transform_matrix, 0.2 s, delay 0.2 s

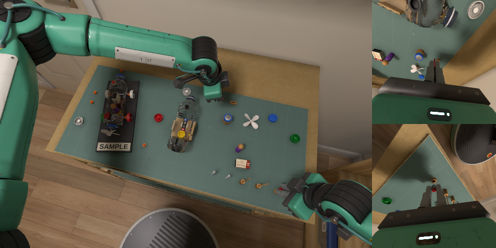R 500 -131 54, 5 27 -96, -99 16 0, 13. L 639 179 99, 18 -25 -95, 82 57 1, 2. Base. Camera 306 61 700, 29 24 -93, 58 -82 -3
right matrix: -0.154 -0.987 0.046 0.500 -0.949 0.161 0.270 -0.131 -0.274 -0.002 -0.962 0.054; gripper: 0.013
left matrix: -0.536 0.824 0.185 0.639 0.785 0.566 -0.252 0.179 -0.312 0.010 -0.950 0.099; gripper: 0.002
base: 0.000 0.000 0.000

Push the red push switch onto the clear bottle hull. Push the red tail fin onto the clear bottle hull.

right matrix: -0.031 -0.999 0.011 0.522 -0.960 0.033 0.279 -0.068 -0.280 -0.002 -0.960 0.090; gripper: 0.000
left matrix: -0.808 0.528 0.262 0.564 0.501 0.849 -0.166 0.206 -0.310 -0.002 -0.951 0.138; gripper: 0.000
